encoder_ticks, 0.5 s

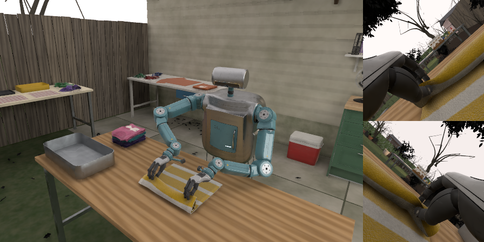R joints 88 29 -112 95 -9 -64 112, 656 -117 846, 60 2 -80, 80 3 60, 9, tips 16 38 122, 21 62 124, 4 63 125. L joints 36 16 -38 96 -23 -49 51, 654 123 846, 60 -2 -80, -80 2 -60, 7, tips 16 -40 122, 21 -62 125, 4 -62 125. Torso joints 245. Base. Camera 1403 690 1576, -72 -60 -34, -64 76 2
3044,2379,773,3126,1945,1314,3326,9,16,38,122,21,62,124,4,63,125,2459,2232,1618,3135,1791,1490,2633,7,16,-40,122,21,-62,125,4,-62,125,245,0,0,2048

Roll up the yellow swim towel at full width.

2993,2387,755,3162,1817,1230,3379,0,16,43,120,21,56,122,4,60,123,2373,2232,1630,3172,1647,1548,2711,0,17,-47,120,21,-56,122,4,-58,124,245,0,0,2048
